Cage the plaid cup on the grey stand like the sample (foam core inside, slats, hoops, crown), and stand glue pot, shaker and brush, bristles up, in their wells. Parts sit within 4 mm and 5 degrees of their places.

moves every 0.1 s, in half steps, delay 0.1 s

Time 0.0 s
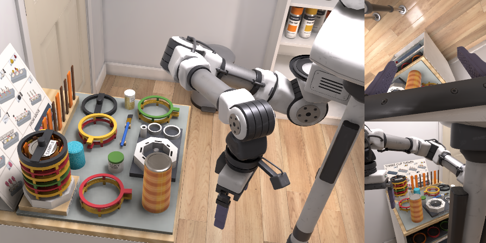C540 R537682396500600501451501413110e509644479

hold
R500494500
R500480500e500482500
R500464500e500464500
R500454500e500454500
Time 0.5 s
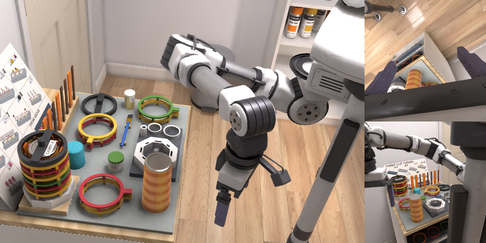C540 R537678396500600501451501413110e509642479

R500452500e500454500
R500458500e500456500
R500472500e498466501
hold
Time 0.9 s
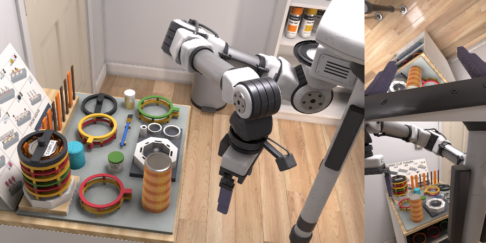C540 R537669396500600501451501413110e509633479

hold
hold
hold
hold
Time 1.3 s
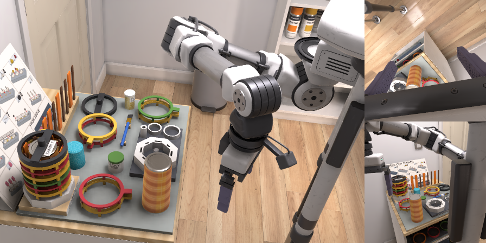C540 R537669396500600501451501413110e509631479

B500499501
B502495506
B505489514
B508481523
B510474532
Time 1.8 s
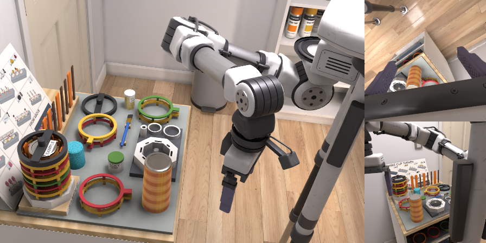C540 R538668396500600501453501412110e509631479

B513469539
B515465544
B517462547
B517461549
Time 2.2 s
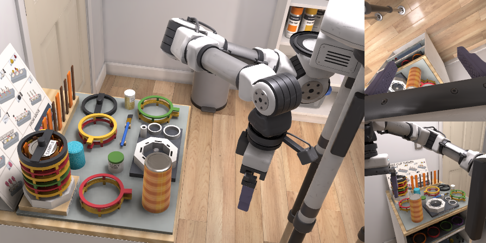C540 R546668398500600501463501407110e508631477

B517461550
B517462549
B516464545
B514468540
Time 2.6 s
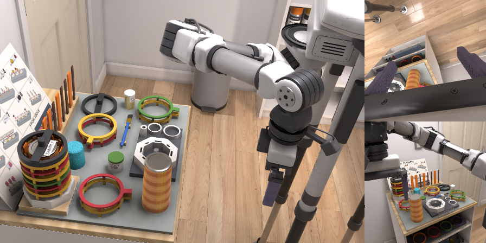C540 R557668402500600501477501403110e507631475

B511473534
B509479527
B506486518
B503493508
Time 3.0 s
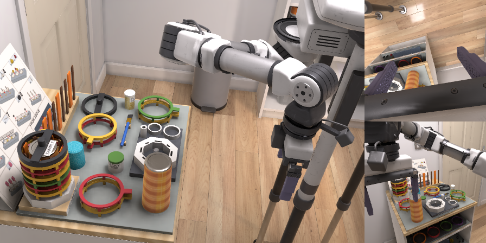C540 R564668407500600501487501401110e507631473

hold
hold
hold
hold
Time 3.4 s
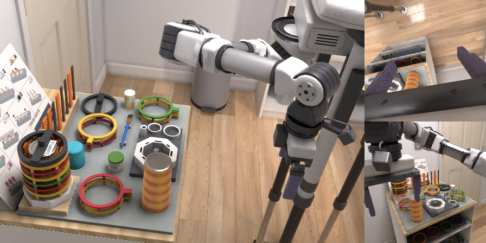C540 R565668407500600501489501401110e507631473

R492502506500500500480
R480508514
R461514529
R443520543
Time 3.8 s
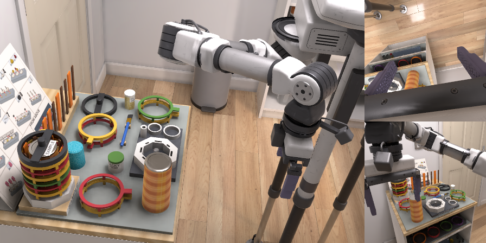C540 R564669408500600501488501401110e506631475

R430524552e471498589
R424528554e475494600
R424528557e477514595
R422528558
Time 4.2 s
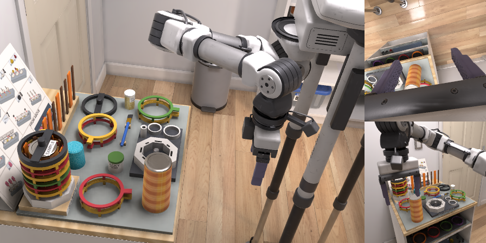C540 R551673417500600501488501401090e500633493

R421526556e487516594
R423528555498498501500e497502600
R424528557e502508596
R422528558
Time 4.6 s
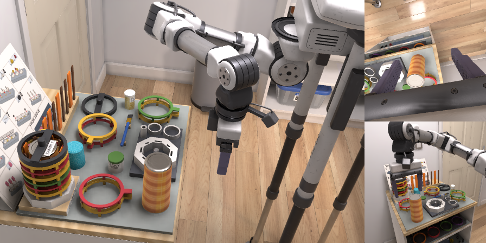C540 R534679429501600501489501401090e497637513

R421526556
R423526555
R433524550e518500570
R445520542e521482559
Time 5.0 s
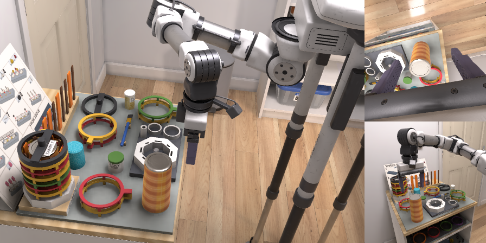C540 R516686443501600500490500401090e498643531

R463512528
R479506515
R491502505
hold
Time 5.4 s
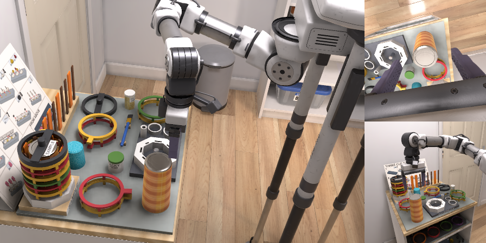C540 R507689450501600500490500401090e501642540

hold
hold
hold
R488506506501498502485
R473510514500494504500
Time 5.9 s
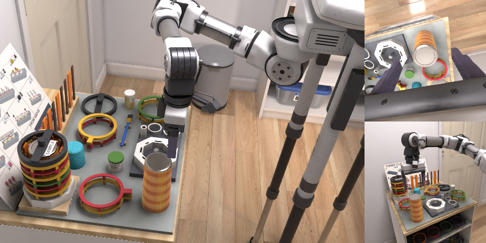C540 R507689450500600500490500401090e501642540

R449520528499490507500
R430528538501486511500
R415532545502484513500
R410534548500482513500
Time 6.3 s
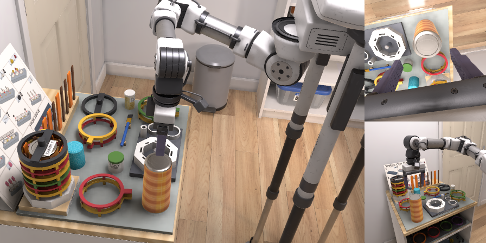C540 R497693455496600500497500400079e502645546

R410534548500482513500
R409534546500482513500
R409534546498482514500
R408534549498482514500
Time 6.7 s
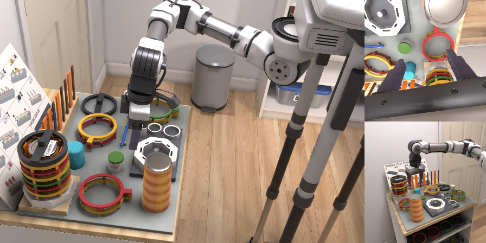C540 R478700465487599499510500401075e506650555

R408534549497482513500
R409534546497482513500
R409534546497482513500
R413534545497482513500
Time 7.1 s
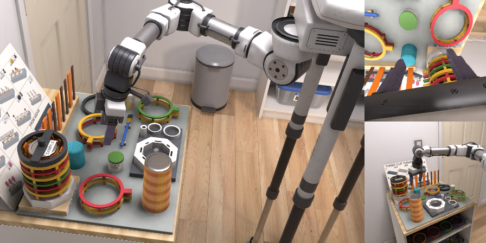C540 R458708476478597494524500403075e510655561

R423532539497484513500
R436532533497486511500
R445532528496490509500
R454536524496492506500e505534504
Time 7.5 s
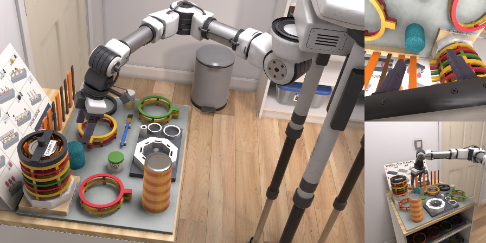C540 R442715484472595489535500406075e512661565

R466540517498492505500
R478542509
R489526505499498503500
R496510502
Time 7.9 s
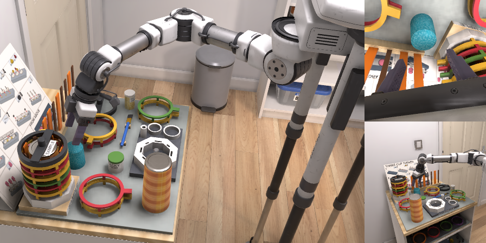C540 R434724488469594486540500409075e512667565

R500500500
hold
hold
hold
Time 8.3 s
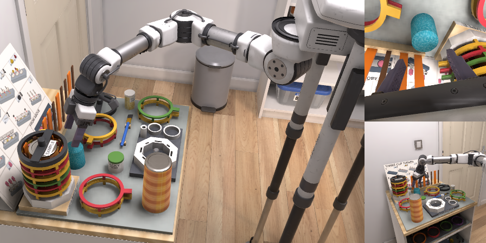C540 R434725489469594486541500409075e513668565

R501520497
R503540496
R503550496
R501548497
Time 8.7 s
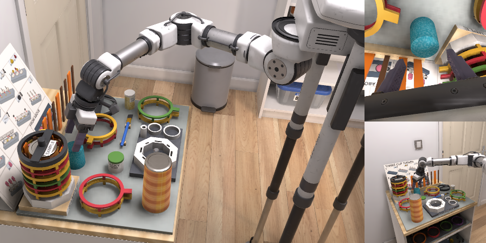C540 R434730488469594486541500409075e513670565

R500544500
R500538500
R500524500
hold
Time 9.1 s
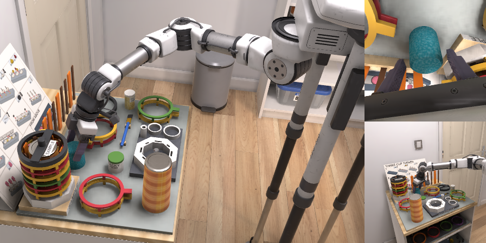C540 R434739488469594486541500409075e513674564

hold
R500500500500500500474
hold
hold
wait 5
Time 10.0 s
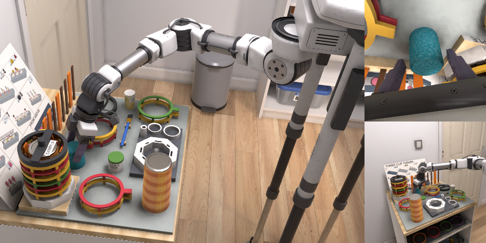C540 R434740488469594486541500409075e513675564

hold
R500500500
hold
hold
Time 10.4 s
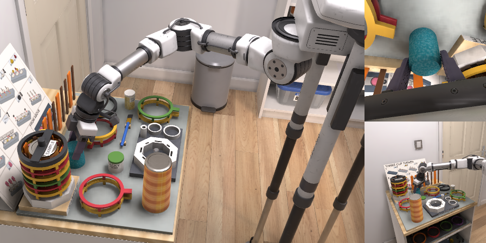C540 R434740488469594486541500409053e513675564

hold
R502478499
R509456500
R526442502500494500500e513478520
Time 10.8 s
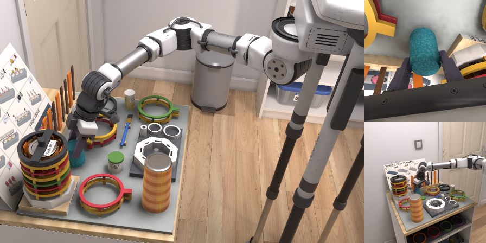C540 R435737488469594486541500409051e513674564

R548442502500488500500
R572450506500482500500
R590460506500478500500
R601472505500476500500
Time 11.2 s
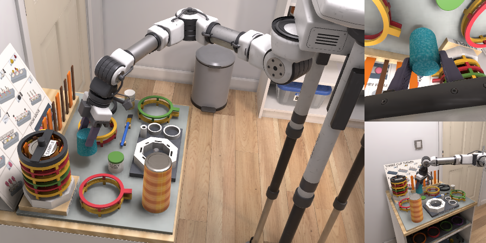C540 R447725489470594482550500413050e517669571

R604478505502474499500
R606482506502474499500e553498547
R606482506500474500500
R606484506499474498500
